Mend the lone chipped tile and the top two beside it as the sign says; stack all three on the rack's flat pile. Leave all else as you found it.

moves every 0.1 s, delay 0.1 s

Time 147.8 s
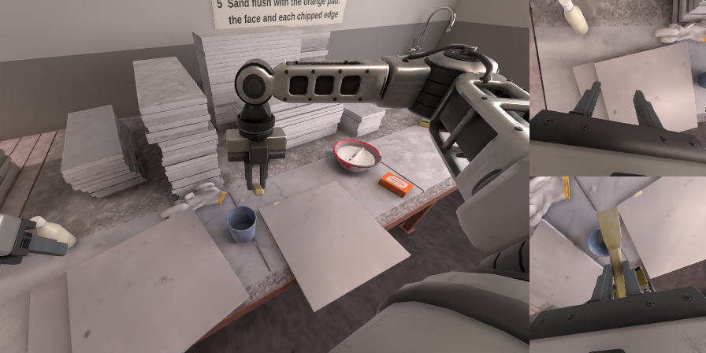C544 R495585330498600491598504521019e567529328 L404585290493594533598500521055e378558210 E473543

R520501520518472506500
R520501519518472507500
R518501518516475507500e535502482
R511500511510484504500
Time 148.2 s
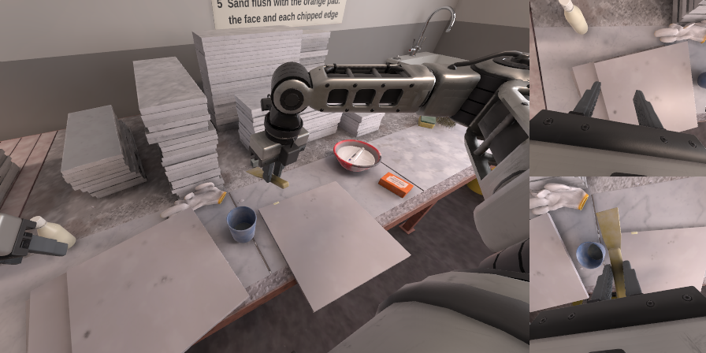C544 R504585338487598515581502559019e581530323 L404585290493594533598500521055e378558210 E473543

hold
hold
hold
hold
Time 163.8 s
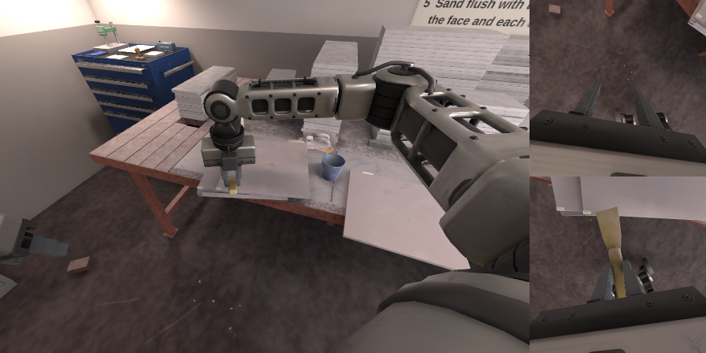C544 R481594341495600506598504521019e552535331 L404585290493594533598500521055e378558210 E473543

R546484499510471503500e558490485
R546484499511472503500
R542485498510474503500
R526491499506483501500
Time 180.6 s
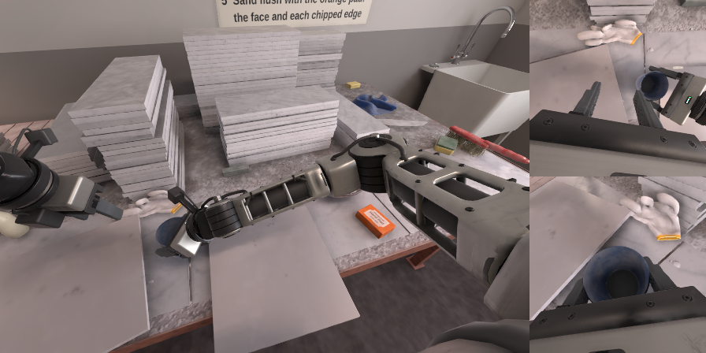C545 R441615315426564520526500597077e548557316 L419585308500594534600500500055e377557236 E485544

R552477522500514500500e548488500
R555478523500515500500e550488496
R556479523500515500500e551488492
R556479523500515500500e549486489
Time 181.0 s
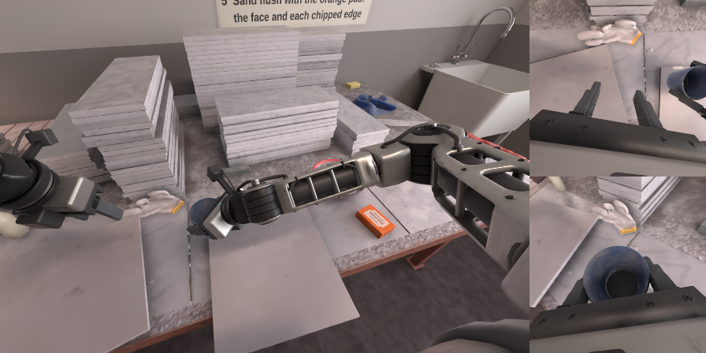C545 R463605324432565535545500589077e567553316 L419585308500594534600500500055e377558236 E485544

R557479523500516500500e548485485
R557479523500516500500e546483482
R557479523500516500500
R557479523500515500500
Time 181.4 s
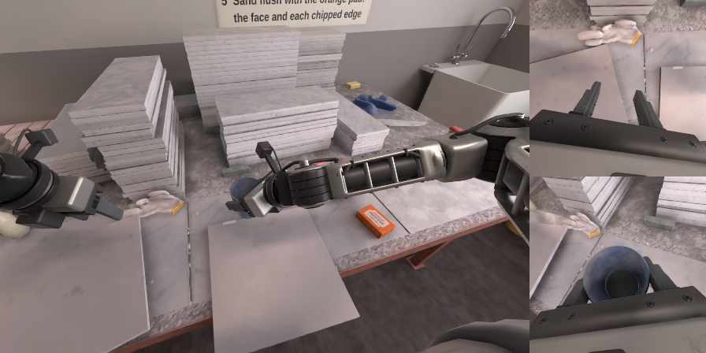C545 R487596334442564549565500576077e587546310 L419585308500594534600500500055e377557236 E485544

R557479523500515500500
R557479522500516500500
R557479522500516500500
R553480520500514500500e528485469
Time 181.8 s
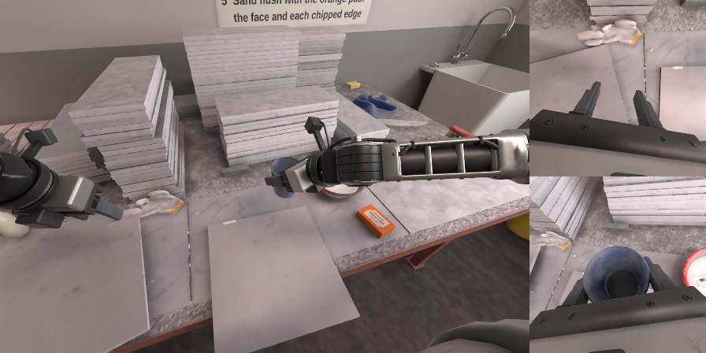C545 R512587343454564561580500559077e605540297 L419585308500594534600500500055e377558236 E485544

R533488513500509500500
R511496505
R501500501
hold
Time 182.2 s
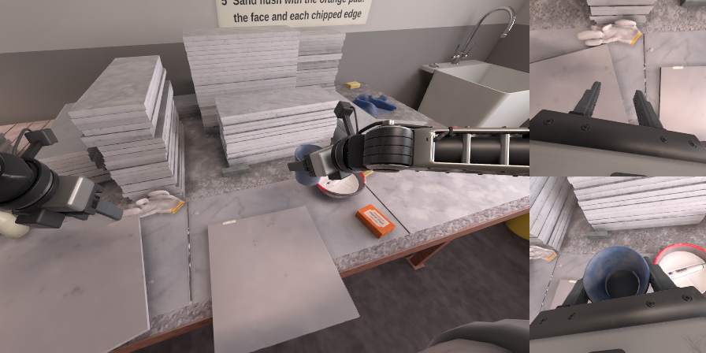C545 R524583348461564566586501551077e613536289 L419585308500594534600500500055e377558236 E485544

hold
hold
hold
hold
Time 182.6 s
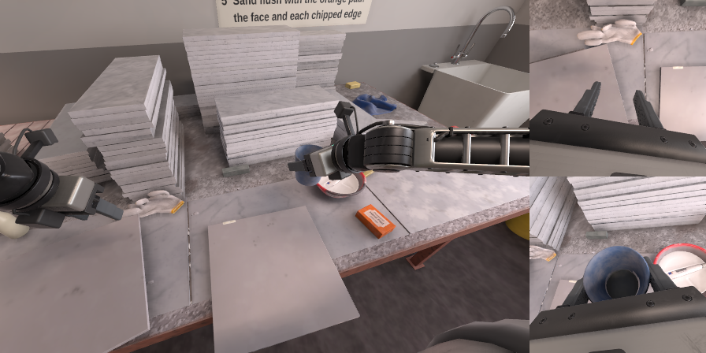C545 R524583348461564566586500550077e613536289 L419585308500594534600500500055e377558236 E485544

B499500498
B498500492
B496500483
B493500472
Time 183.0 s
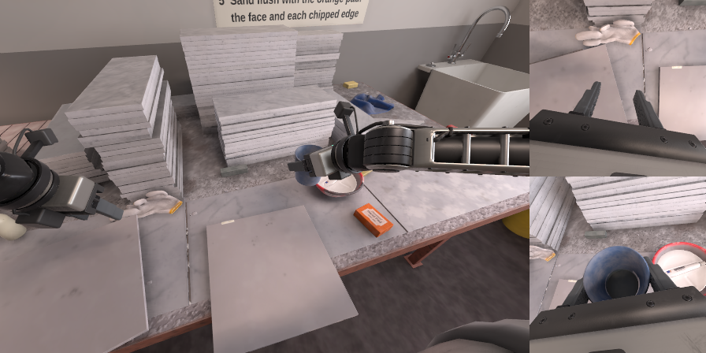C545 R524583348461564566586500551077e612536290 L419585308500594534600500500055e377558236 E485544

R501500500 L501500500 B491500461
B489501451
R501500500 B487501443
B485501437
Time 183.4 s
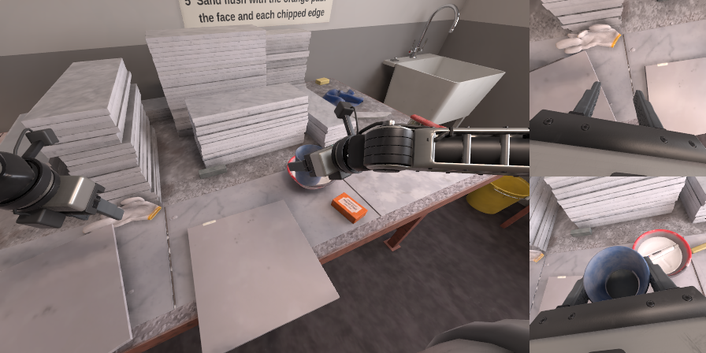C545 R524583348461564566586500550077e611536292 L419585308500594534600500500055e377558234 E485544

R501500499 L501499500 B483501431
B482501425
B482501422
L500500500 B482501420
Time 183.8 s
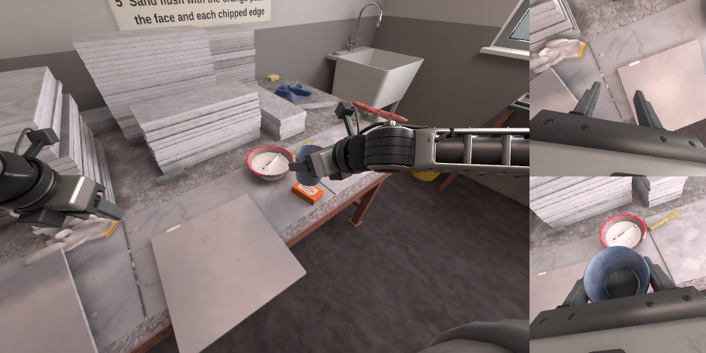C545 R524583348461564566586500551077e610536293 L419585309500594534600500500055e376558234 E485544

B481502420
L500500500 B481502420
B482501423
B483501427
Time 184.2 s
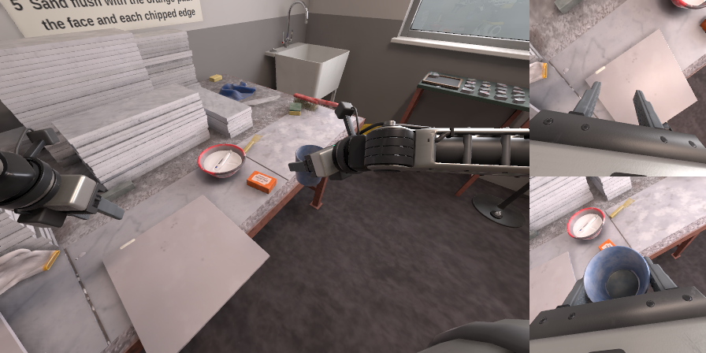C544 R524583348461564566586500551077e610536293 L419585309500594534600500500055e376558234 E485544

B484501432
B486501438
B488501446
B489500455
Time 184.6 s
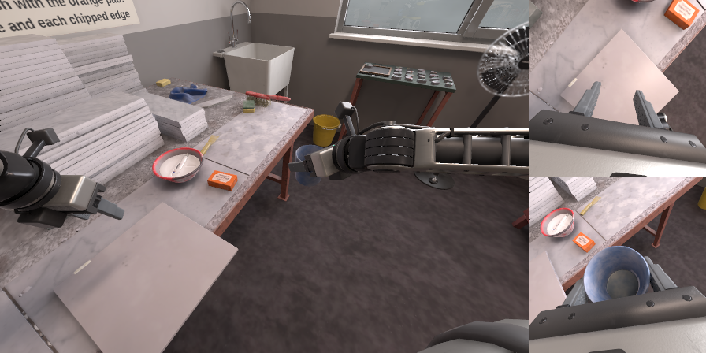C544 R524583348461564566586500551077e611536291 L419585309500594534600500500055e377558235 E485544

L499500500 B491500464
R499499500 L499500499 B494500474
B497500485
R498500501 B497500497
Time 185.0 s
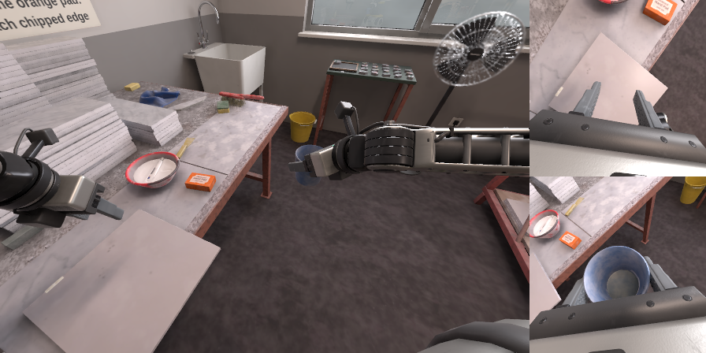C544 R524583348461564566586500551077e612536289 L419585309500594534600500500055e377558236 E485544

L499500500 B488500512
B473499529
R499498497 L499499497 B458498544
R499498497 L500498496 B449498553
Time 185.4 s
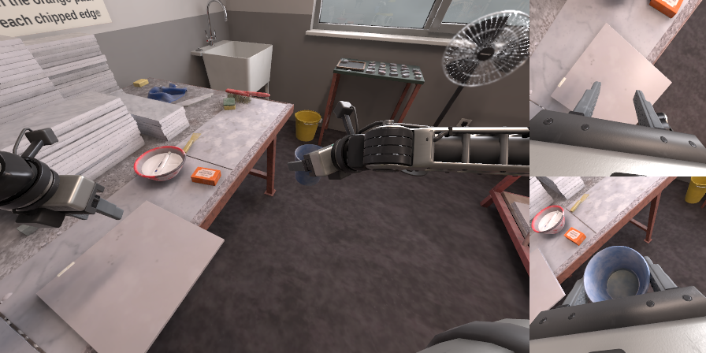C545 R524583348461565566586501551077e613536289 L419585308500594534600500500055e377557240 E485544

L500499498 B448498553
B455498546
B469499533
L501501502 B487500516
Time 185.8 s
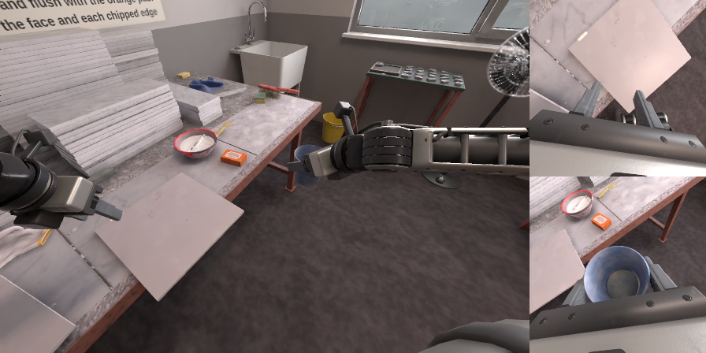C544 R523582348461564566586500550077e613536290 L419585308500594535600500500055e377557240 E485544

R501502502 B506500508
L501502503 B524500514
L500501503 B539500526
R498501502 L498501502 B549501536
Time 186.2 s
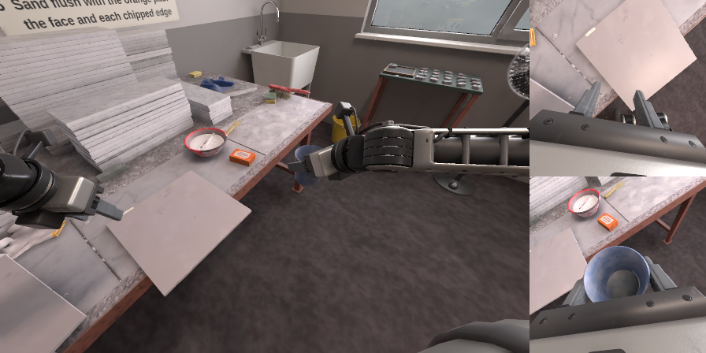C544 R523583348461564566586500551077e613536286 L419585308500594535600500500055e377558236 E485544

B555502541
B554503541
B548502536
B537501528
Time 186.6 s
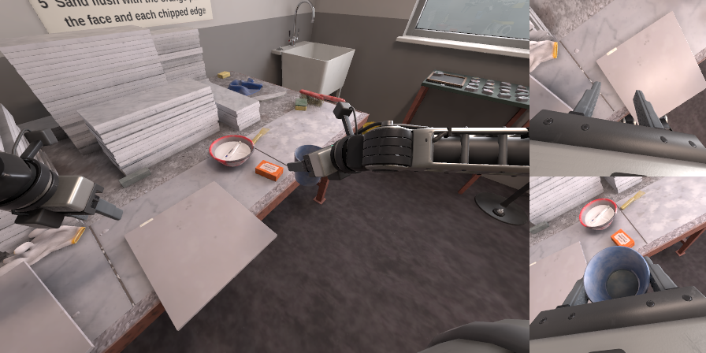C545 R523583348461565566586500551077e614536284 L419585308500594534600500500055e378557235 E485544

B522500517
R502498498
hold
hold
